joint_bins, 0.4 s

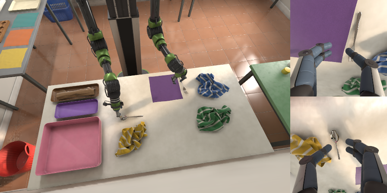R joints -14 18 77 -13 -57 -159, 636 -103 131, 0 0 -100, -100 6 0, 35, tips 0 -26 145, 12 26 147, -12 26 146. L joints 14 -4 97 -39 -86 -100, 425 381 91, 0 0 -100, -7 100 0, 34, tips 0 26 145, 12 -25 146, -12 -25 147. Torso joints 765. Base. Camera 1003 49 1057, -44 4 -90, 13 99 -1

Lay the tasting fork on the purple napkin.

128 128 128 129 128 127 70 128 128 128 128 128 128 128 128 128 127 128 129 128 127 128 70 128 128 128 128 128 128 128 128 128 128 134 176 128
